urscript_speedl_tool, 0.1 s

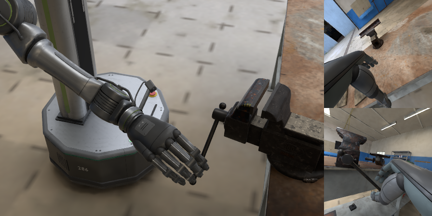R 68 698 596, 69 67 -28, 31 -61 -73, 38, tips 18 27 148, 25 83 149, 5 84 149, -15 83 145, -33 86 130. L 497 526 1479, 0 100 0, -96 0 27, 114, tips 18 13 147, 25 -124 148, 5 -124 149, -15 -125 145, -33 -123 122. Camera 1521, -1 66 75, 100 1 0

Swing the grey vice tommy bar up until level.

speedl(in_tool([0.001, 0.000, 0.000, 0.00, 0.00, 0.00]), a=5) # right
rq_move(189) # right
set_thumb([0.000, 0.022, 0.000]) # right
set_index([0.000, -0.016, 0.000]) # right
set_middle([0.000, 0.000, 0.000]) # right
set_ring([0.000, -0.016, 0.000]) # right
set_little([0.000, -0.015, 0.000]) # right
speedl(in_tool([-0.001, 0.000, 0.000, 0.00, 0.00, 0.00]), a=5) # left
rq_move(0) # left
set_thumb([0.000, 0.000, 0.000]) # left
set_index([0.000, 0.000, 0.000]) # left
set_middle([0.000, 0.000, 0.000]) # left
set_ring([0.000, 0.000, 0.000]) # left
set_little([0.000, 0.000, 0.000]) # left
